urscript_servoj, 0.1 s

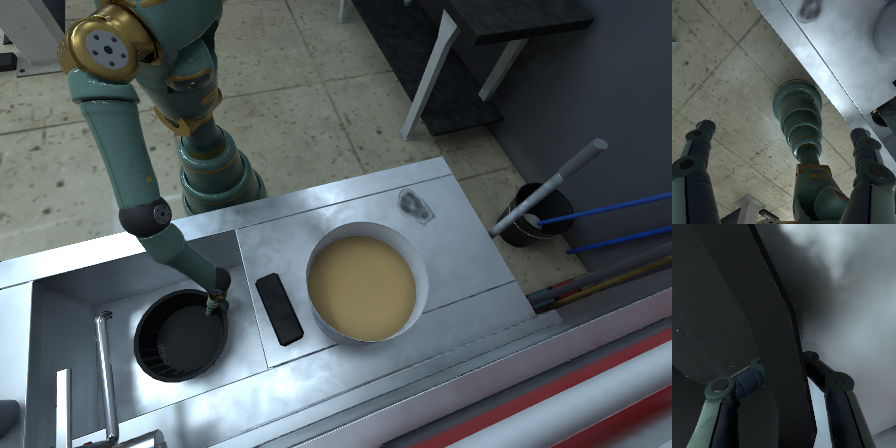R joints 42 40 -112 46 -111 33 138, 264 -384 589, -7 -28 -96, 22 93 -29, 0, tips 0 -4 95, 0 3 95. L joints 139 13 -131 39 -42 109 -72, 465 154 1270, 0 0 -100, 0 -100 0, 83, tips 0 50 96, 0 -49 97. Torso joints 399. Camera 578 -457 1558, -12 45 -89, 90 43 9
servoj([0.7401, 0.6992, -1.9546, 0.7954, -1.9324, 0.5779, 2.4084]) # right
rq_move(255) # right
set_thumb([0.000, -0.004, 0.095]) # right
set_index([0.000, 0.003, 0.095]) # right
servoj([2.4341, 0.2297, -2.2798, 0.6892, -0.7397, 1.9028, -1.2549]) # left
rq_move(0) # left
set_thumb([0.000, 0.050, 0.096]) # left
set_index([0.000, -0.049, 0.097]) # left
set_torso([0.399])

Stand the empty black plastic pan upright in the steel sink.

servoj([0.7413, 0.7006, -1.9549, 0.7980, -1.9343, 0.5786, 2.4108]) # right
set_thumb([0.000, 0.026, 0.067]) # right
set_index([0.000, -0.031, 0.053]) # right
